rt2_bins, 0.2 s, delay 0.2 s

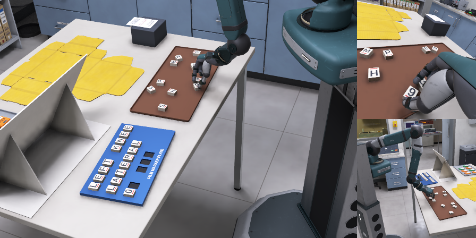R 336 -311 34, 42 6 -91, 14 -99 0, 20, tips 15 22 124, 15 71 125, 7 43 74. Base. Camera 689 1049 937, -16 -78 -61, -97 23 -5

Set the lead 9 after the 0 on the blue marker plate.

0 128 128 128 128 128 128 228 128 130 127 128 127 127 128 128 128 128 128 128
